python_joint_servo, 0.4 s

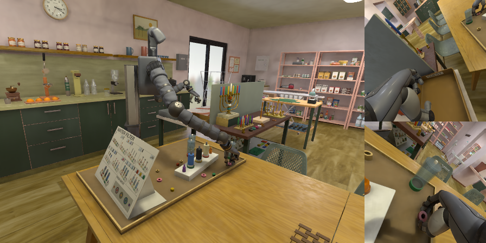R joints 24 45 -30 44 97 -42 -69, 531 -484 786, 1 1 -100, 89 45 1, 22, tips 15 25 124, 24 62 125, 6 63 125, -10 40 65, -21 39 58. L joints 4 32 11 117 51 -88 -21, 460 320 1018, 0 0 -100, -86 51 0, 28, tips 16 -17 107, 16 -77 108, 6 -44 74, -10 -41 66, -21 -39 59. Torso joints 838. Base. Camera 55 -1550 1361, 14 95 -27, 99 -14 3
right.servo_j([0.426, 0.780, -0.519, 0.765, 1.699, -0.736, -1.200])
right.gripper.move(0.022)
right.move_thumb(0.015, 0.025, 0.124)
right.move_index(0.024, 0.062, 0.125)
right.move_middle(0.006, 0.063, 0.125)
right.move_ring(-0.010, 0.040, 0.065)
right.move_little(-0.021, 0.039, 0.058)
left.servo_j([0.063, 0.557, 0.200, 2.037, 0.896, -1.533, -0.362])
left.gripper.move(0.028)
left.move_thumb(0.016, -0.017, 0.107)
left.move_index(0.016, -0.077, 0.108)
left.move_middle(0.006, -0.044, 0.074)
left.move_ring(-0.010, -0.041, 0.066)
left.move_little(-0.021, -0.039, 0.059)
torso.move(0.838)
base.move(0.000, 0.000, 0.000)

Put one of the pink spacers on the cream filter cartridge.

right.servo_j([0.375, 0.915, -0.565, 0.996, 1.681, -0.718, -1.003])
right.gripper.move(0.007)
right.move_thumb(0.016, 0.034, 0.122)
right.move_index(0.023, 0.058, 0.124)
right.move_middle(0.006, 0.059, 0.124)
right.move_ring(-0.010, 0.040, 0.060)
right.move_little(-0.020, 0.039, 0.054)
left.servo_j([0.062, 0.557, 0.201, 2.037, 0.895, -1.532, -0.363])
left.move_thumb(0.016, -0.017, 0.106)
left.move_index(0.016, -0.076, 0.107)
